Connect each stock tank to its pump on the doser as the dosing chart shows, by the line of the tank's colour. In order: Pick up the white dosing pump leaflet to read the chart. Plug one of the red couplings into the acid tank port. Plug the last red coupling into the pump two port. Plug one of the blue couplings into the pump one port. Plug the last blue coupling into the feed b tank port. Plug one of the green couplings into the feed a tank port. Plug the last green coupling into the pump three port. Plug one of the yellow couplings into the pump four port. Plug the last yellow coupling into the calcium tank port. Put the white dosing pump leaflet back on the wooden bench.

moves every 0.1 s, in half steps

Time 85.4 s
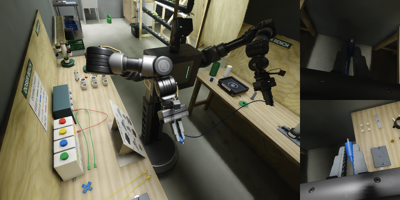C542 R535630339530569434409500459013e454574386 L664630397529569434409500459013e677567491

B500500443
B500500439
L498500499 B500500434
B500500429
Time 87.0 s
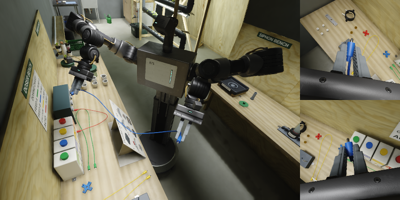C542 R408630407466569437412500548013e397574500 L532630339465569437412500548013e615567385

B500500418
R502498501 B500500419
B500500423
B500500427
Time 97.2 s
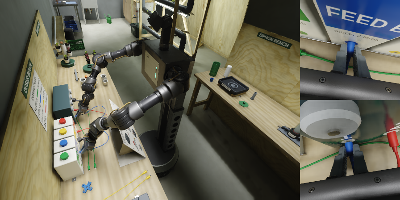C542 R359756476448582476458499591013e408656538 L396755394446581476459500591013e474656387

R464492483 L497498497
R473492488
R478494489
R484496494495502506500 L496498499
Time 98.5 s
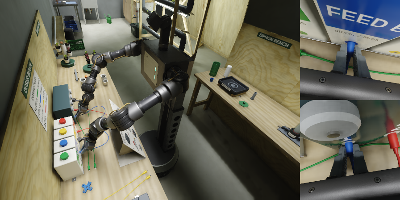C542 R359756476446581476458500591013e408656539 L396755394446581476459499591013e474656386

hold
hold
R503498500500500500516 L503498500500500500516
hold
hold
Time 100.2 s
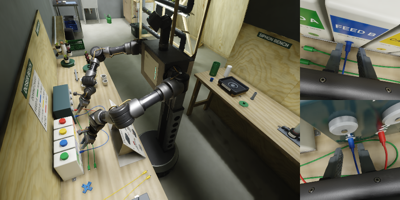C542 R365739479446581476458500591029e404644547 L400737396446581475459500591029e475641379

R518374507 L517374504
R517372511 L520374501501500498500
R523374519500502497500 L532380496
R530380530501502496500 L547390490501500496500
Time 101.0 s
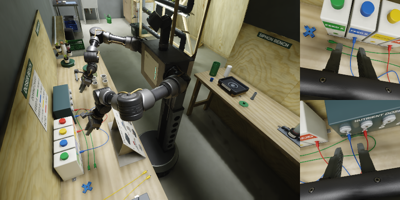C542 R377694491451584477458500591029e404612562 L419695392450583478459500591029e489611364

R554428566505502491500e519442555 L602436468503498490500
R545442556505502491500e518450544 L593442471505500491500
R530460539e516460531 L575454476505500491500
R519474524502500494500e514466517 L555466481
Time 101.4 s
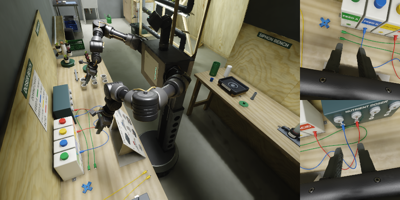C542 R386682501455587479459500591029e407602572 L437683386454586479459500591029e503602356

R509490511 L533482489
R502496504 L515490494500500497500
hold
L500498500
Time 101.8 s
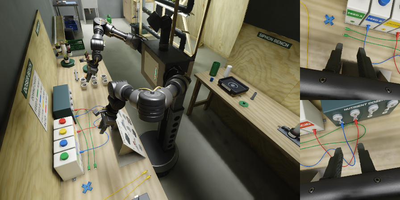C542 R388681503456587480458500591029e408600573 L441681384456587480459500591029e507599354

hold
hold
hold
hold
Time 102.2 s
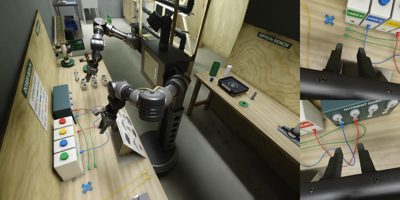C542 R388681503456587480459500591029e408600573 L442681384456587480459500591029e507599354

hold
R500500500
R501500498
hold
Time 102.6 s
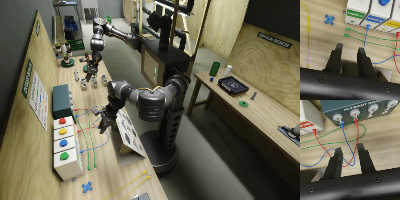C542 R388681503456587480459500591029e408600573 L441681384456587480459500591029e507599354

hold
hold
hold
B504500501
B514500505
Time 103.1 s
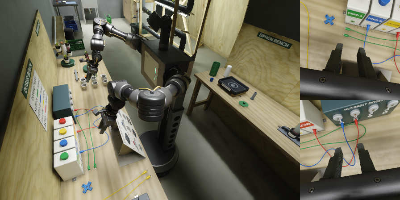C542 R387681502456587480458500591029e408600572 L441681384456587480459500591029e507599354

B529500511
L492506494501500498500 B543501516
L488508493 B553501520
B558501520
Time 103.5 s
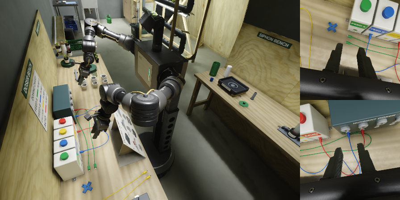C542 R373681489457587477455500589029e390600560 L432680373457587478455500589029e499600346

B557501520
L504498501 B551501519
L507496504 B541501515
B529500510
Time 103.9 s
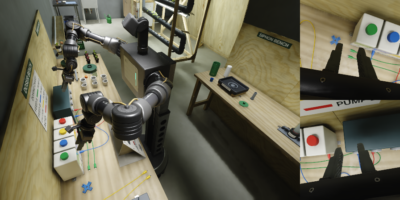C542 R353681470459588476450500586029e368600542 L418681357458588476450500587029e488600334

B513500504
hold
hold
hold
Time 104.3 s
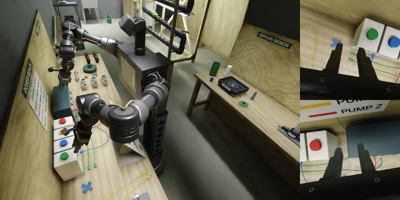C542 R351681467458588475449500586029e364600539 L417681356458588475449500586029e486600332

hold
hold
R507510498500494500500 L494510500500494500500
R524516502500486500540 L499518510499486502500
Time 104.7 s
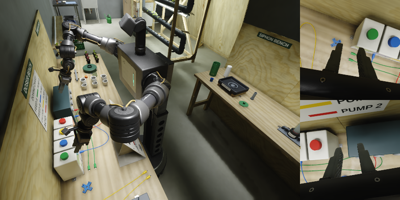C542 R351681467459588475448500586029e364600539 L417682355459588475448500586029e485600333

R546528507499472502540 L501532524499474502500e436486535
R559540510499462502540 L500548534497460503500e403484557
R566550511499456502540 L497568541496444502500e363486591
R563550509500458500533 L494584547495434503500e341498625
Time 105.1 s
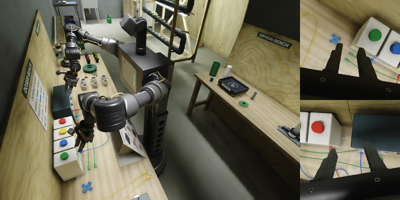C542 R362688468464587466431500572059e363606544 L417690361465587465429500571029e468598343

R553542505500466500500 L495594553495426503500e338522646
R539528504498476499500 L498594556495422503500e357544652
R523512501498486499500 L501596558493420502500e380568642
L504596558493422502500e404580636
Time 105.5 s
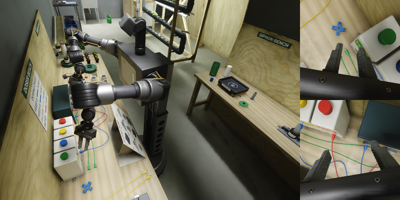C542 R370694469471587459419500558078e363613548 L416709371486584448404501527029e440605371

L502596559493424502500e427590621
L501596558494428500500e449596598
L500598552494436500500
L501598543496450499500
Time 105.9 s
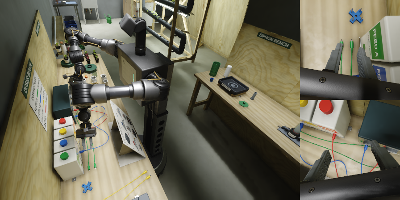C542 R370694469472587459419501558078e363613549 L416727382512582444402500480029e429624391

L501596530497464500500
R503500500 L502590520500478500500
L501574508500490500500
L500558503
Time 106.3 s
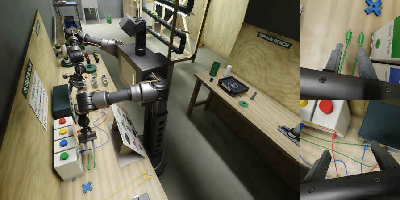C542 R370694469472587459419500558078e363613549 L417745387523581446407501462029e428642398

L500538500499500502500
L500520500
L498508499
hold
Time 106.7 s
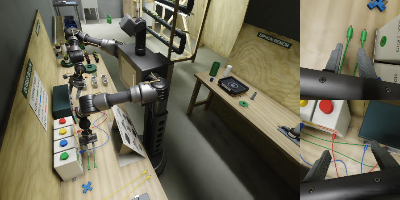C542 R370694469472587459419501558078e363613549 L417750387523581445408500462029e429647400

hold
hold
L504504495
L507512488
L512524479
